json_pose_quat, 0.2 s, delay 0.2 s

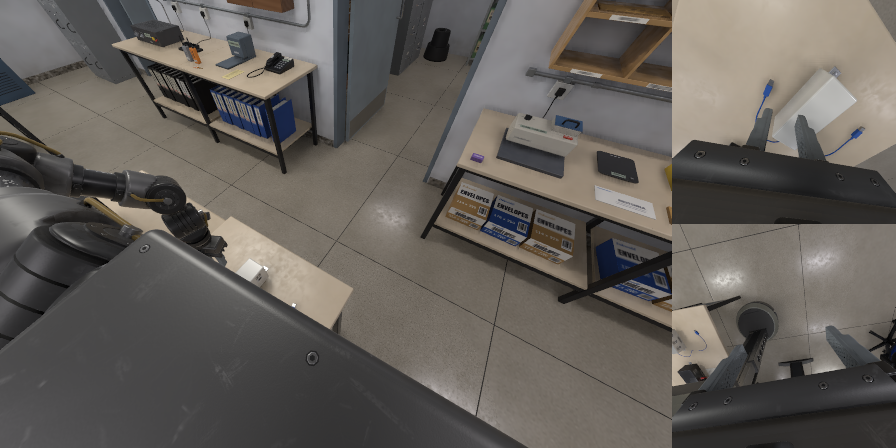R 356 -444 677, 0 0 -100, 0 -100 0, 110. L 218 533 154, -6 -3 -100, 39 -92 0, 33. Base. Head 29 54. Camera 113 35 827, 51 28 -81, 48 -88 0
{"right": {"position": [0.356, -0.444, 0.677], "rotation": [0.000, 1.000, 0.000, 0.000], "gripper": 0.110}, "left": {"position": [0.218, 0.533, 0.154], "rotation": [0.008, 0.980, 0.198, -0.033], "gripper": 0.033}, "base": [0.000, 0.000, 0.000], "head": [0.499, 0.949]}

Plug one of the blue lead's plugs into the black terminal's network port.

{"right": {"position": [0.357, -0.445, 0.676]}, "left": {"position": [0.195, 0.551, 0.113], "rotation": [0.002, 0.992, 0.124, -0.011]}}
